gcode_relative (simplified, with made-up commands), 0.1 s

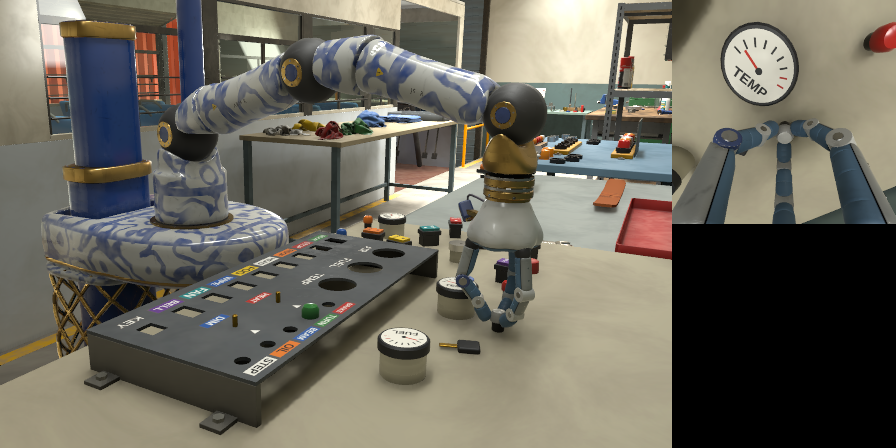R 690 -124 29, 0 -1 -100, 95 32 0, 17, tips 0 -16 147, 15 9 146, -15 9 146. Base. Camera 847 -855 322, -46 85 -24, 88 48 1

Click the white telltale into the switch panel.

G91 G1 X-3.0 Y-5.2 Z11.4 A0.0 B0.0 C-0.3 S1.1
M100 (thumb) 0.0 0.9 -0.7
M100 (index) -1.2 -0.6 -0.7
M100 (middle) 1.0 -0.7 -0.7
